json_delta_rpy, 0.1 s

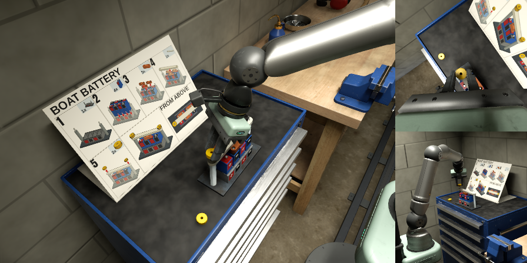R 522 288 1108, 18 32 -93, 87 -50 0, 26. Camera 269 608 1603, 47 -51 -72, -78 -63 -7

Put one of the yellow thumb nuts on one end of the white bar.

{"arm": {"position": {"x": 0.2, "y": 0.0, "z": -2.8}, "grip": 0.00}}
